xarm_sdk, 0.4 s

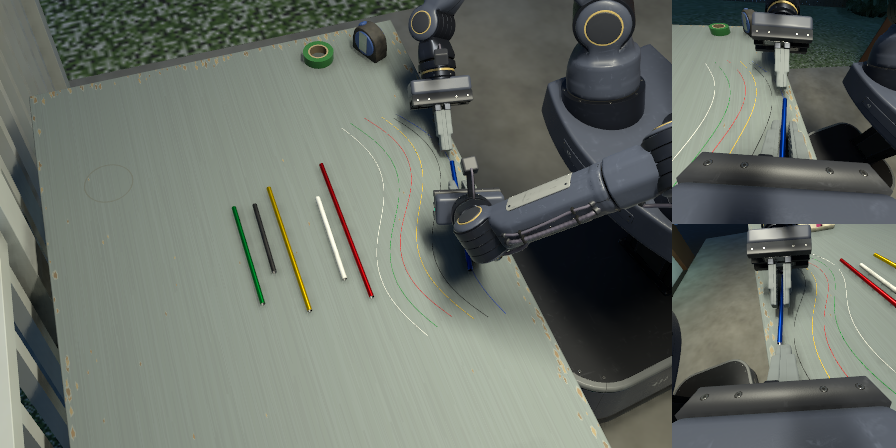R 423 -149 21, 27 78 -57, 94 -33 0, 0. L 458 -46 27, -35 -77 -53, -91 41 0, 12. Camera 1057 714 1196, -25 -54 -80, -90 44 -2
right.set_servo_cartesian([422.9, -148.9, 21.5, -179.8, -55.5, 70.5])
right.set_gripper_position(0)
left.set_servo_cartesian([458.1, -46.3, 27.1, 179.7, -57.8, -113.8])
left.set_gripper_position(91)

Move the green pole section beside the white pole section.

right.set_servo_cartesian([492.9, -156.4, 36.0, -180.3, -56.1, 66.5])
right.set_gripper_position(212)
left.set_servo_cartesian([497.3, -22.0, 53.1, 179.6, -56.3, -105.7])
left.set_gripper_position(127)
